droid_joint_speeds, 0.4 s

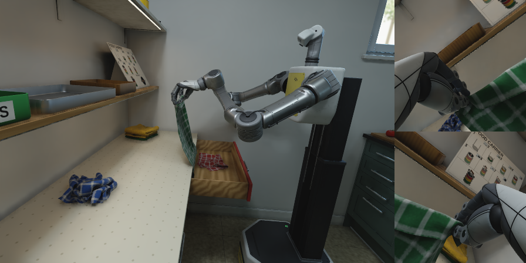R joints 50 41 -42 113 9 -85 64, 742 -188 1155, 46 -5 -89, 88 -9 46, 0, tips 18 46 133, 25 57 136, 6 56 135, -11 51 131. L joints 54 31 -46 109 6 -86 63, 742 85 1155, 46 0 -89, -89 0 -46, 0, tips 18 -45 134, 26 -57 136, 7 -56 136, -11 -51 131. Torso joints 800. Base. Camera 597 1216 1313, 2 -96 -26, -100 -4 7

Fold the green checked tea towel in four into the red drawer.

[-0.10, 0.07, 0.04, 0.01, 0.02, 0.09, -0.02, 1.00, 0.000, 0.000, 0.000, 0.000, 0.000, 0.000, 0.000, 0.000, 0.000, 0.000, 0.000, 0.000, 0.04, -0.09, -0.04, -0.05, -0.03, -0.05, 0.02, 1.00, 0.000, 0.000, 0.000, 0.000, 0.000, 0.000, 0.000, 0.000, 0.000, 0.000, 0.000, 0.000, 0.000, 0.000, 0.000, 0.000]
